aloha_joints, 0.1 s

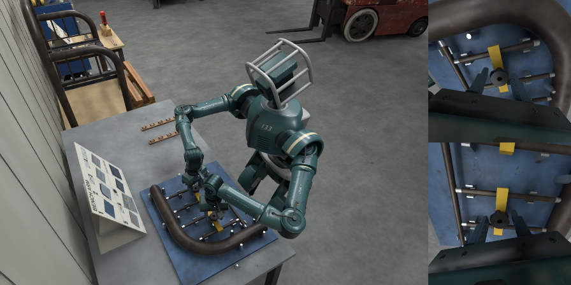R joints 87 13 -87 89 -93 91 -32, 446 11 74, 0 0 -100, 95 33 0, 49. L joints 76 44 -73 106 -98 100 125, 446 181 74, 0 0 -100, 90 -43 0, 49. Torso joints 364. Base. Camera 766 785 1100, -35 -66 -67, -87 49 -1
[1.318, 0.760, -1.272, 1.850, -1.712, 1.738, 2.174, 0.44, 1.516, 0.220, -1.527, 1.558, -1.625, 1.597, -0.566, 0.44, 0.364, 0.000, 0.000, 0.000]

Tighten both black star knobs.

[1.305, 0.757, -1.255, 1.850, -1.720, 1.747, 2.487, 0.08, 1.520, 0.221, -1.531, 1.557, -1.620, 1.593, -0.882, 0.08, 0.364, 0.000, 0.000, 0.000]
